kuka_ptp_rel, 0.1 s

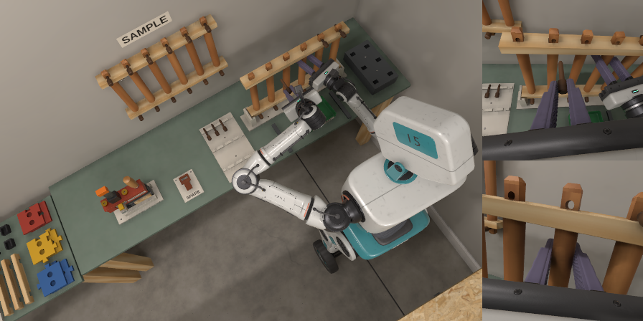R joints 27 -9 -17 94 -8 -33 7, 704 -29 292, 97 26 0, 26 -97 0, 31. L joints 97 40 -71 122 58 -90 85, 537 113 375, 77 -12 -63, 2 -98 22, 16. Torso joints 386. Base. Camera -54 480 1631, 33 -6 -94, -48 -87 -12

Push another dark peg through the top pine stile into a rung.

R: PTP_REL {A1 0.05, A2 -0.02, A3 0.00, A4 -0.03, A5 -0.02, A6 -0.03, A7 0.00}
R: GRIP(0.2)
L: PTP_REL {A1 0.11, A2 -4.28, A3 -0.61, A4 -2.23, A5 -1.26, A6 -0.52, A7 2.03}
L: GRIP(0.3)
